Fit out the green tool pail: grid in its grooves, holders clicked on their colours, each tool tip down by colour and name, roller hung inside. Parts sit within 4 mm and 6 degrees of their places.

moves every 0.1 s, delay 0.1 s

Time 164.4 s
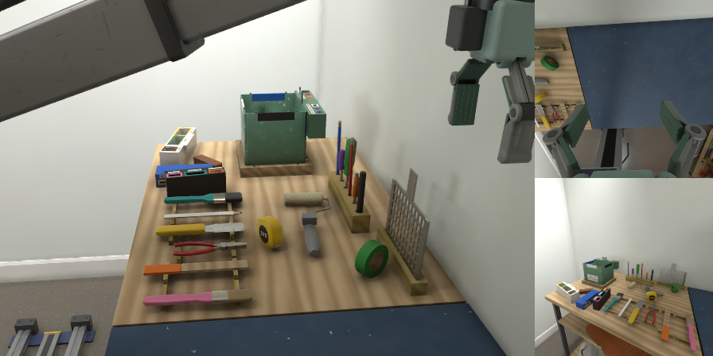C522 R554539377500600500509500400096e531491380

hold
R501502505500498500500
R501505511500495500500
R503510523500489500500
R504514534500483500500
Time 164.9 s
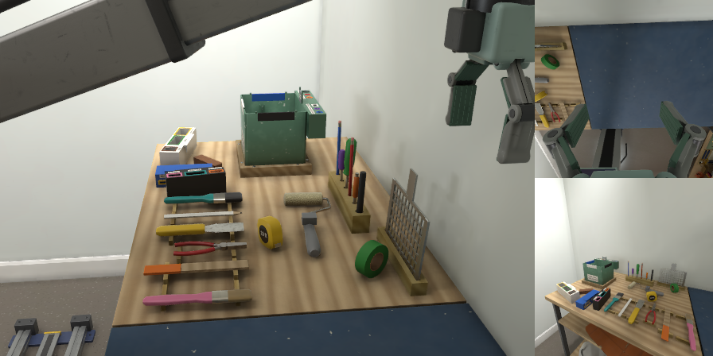C522 R555540381500600500515500401096e531492384

R506519547500477500500
R507524557500472500500
R508527564500469500500
R508528567500467500500
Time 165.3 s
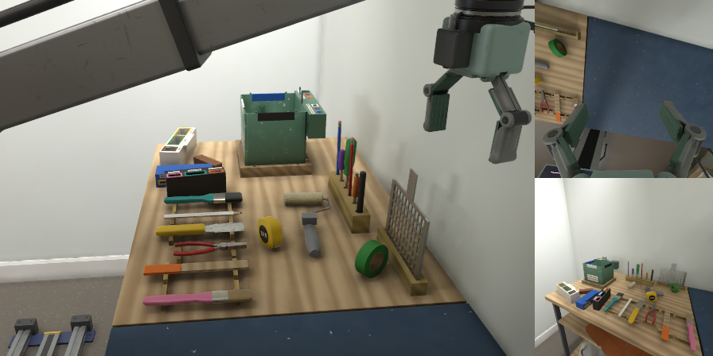C522 R557548400500600500546500411096e533499400

R508528568500467500500
R508528568501467500460
R508528568501467500460
R509529568501466501460
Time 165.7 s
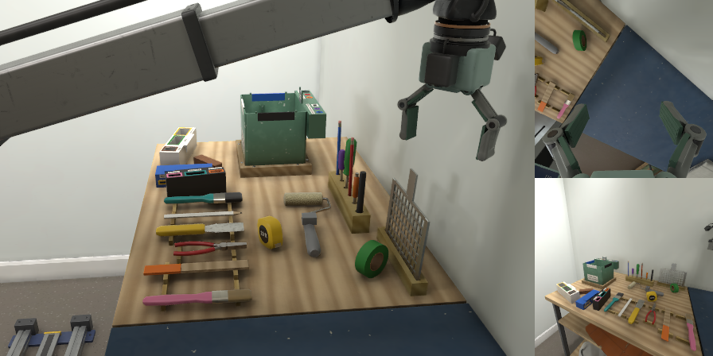C522 R560559424500600500578500437095e536508422

R509528568500466500500
R509528568500467500460
R508528568500467500469
R507528567501468500500
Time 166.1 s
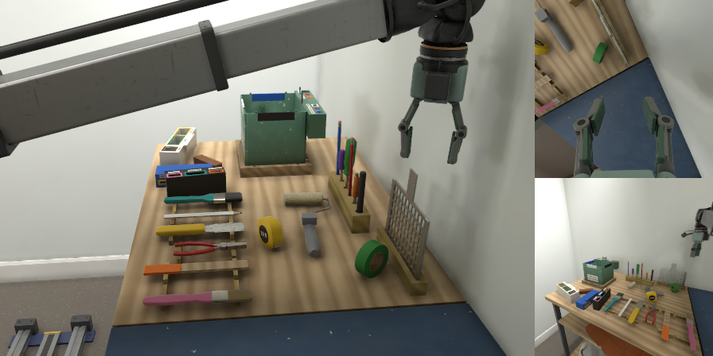C522 R563569448499600499597501474042e540517444

R507526561501470500500
R506522552501474500500
R505519538500481500500
R503519522500489500500
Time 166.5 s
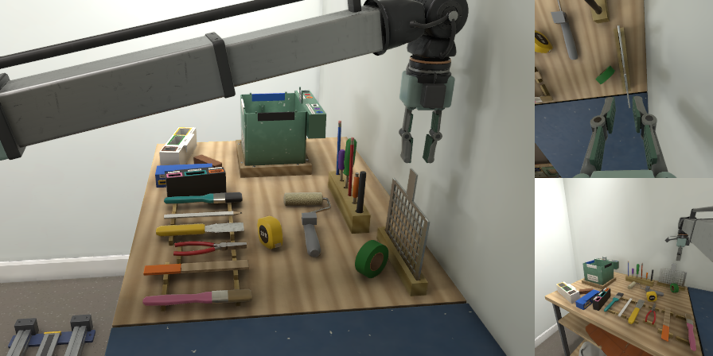C522 R565577468499600500600501507025e542525462

R501514509
hold
hold
hold
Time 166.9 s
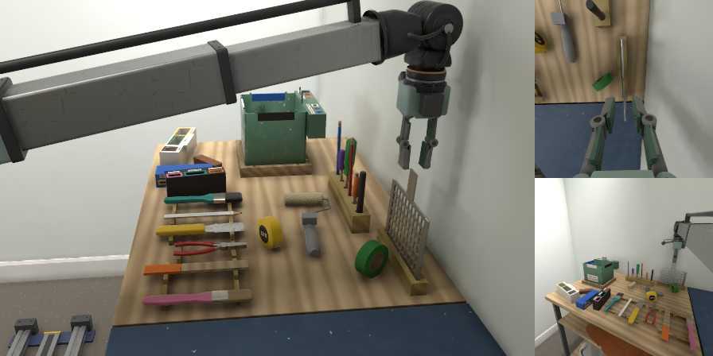C522 R566581470499600500599501511025e542528464

hold
R499506499
R498512499
R498520499
R499523499
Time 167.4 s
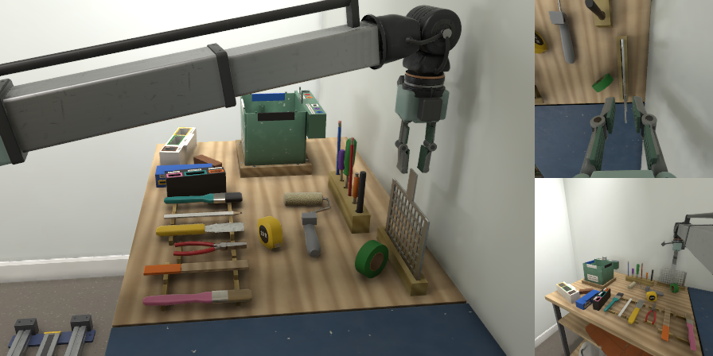C522 R565584470499600500599501511025e542531463

R499522499
R499517500
R500510500
R500504500500500500475
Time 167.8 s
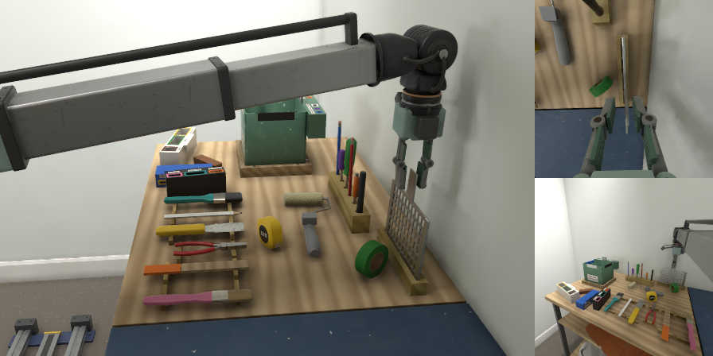C522 R565591470499600500599501511025e542537463

R500501500
hold
hold
hold
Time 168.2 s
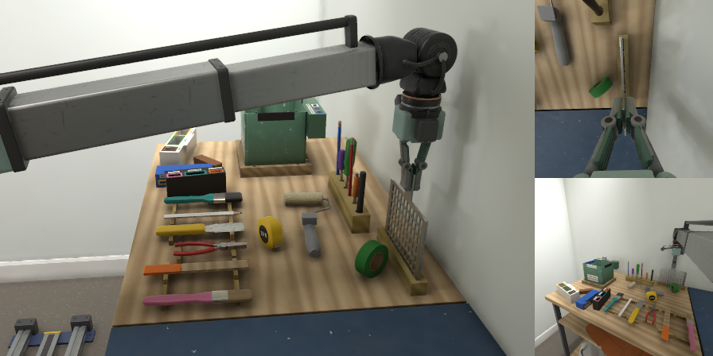C522 R565591470499600500599501511003e542537463

hold
R500499500
R500493500
R500486500
R500479500
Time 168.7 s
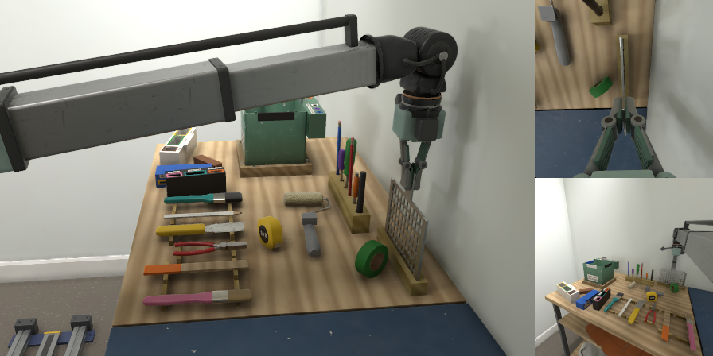C522 R565589470499600500599501511003e542535463

R500476500
R500474500
R500471500
R499464500
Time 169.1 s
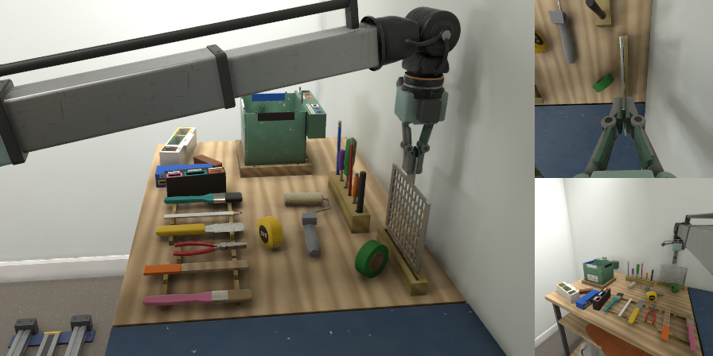C522 R565580470499600500599501511003e542527463

R496460498
R480462490
R462471481
R446484473
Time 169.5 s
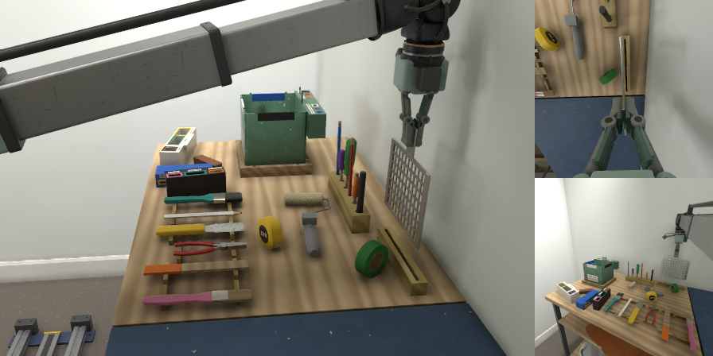C522 R559568467499600500599501511003e536516461

R439493470
R437499469500500500500
R437499469
R439499470
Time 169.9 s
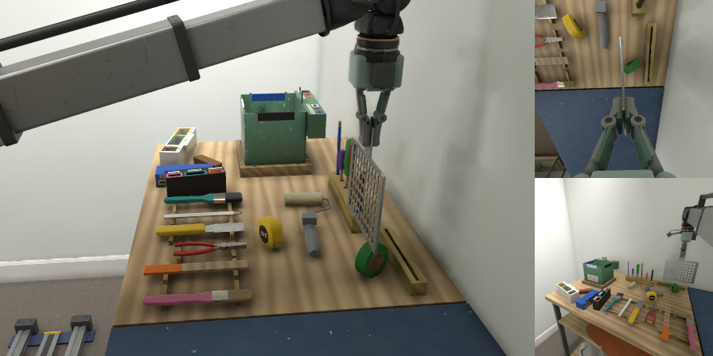C522 R537566456500600500599500511003e514515450

R442501472500500500500
R451507476
R460512480
R474516487500500500500
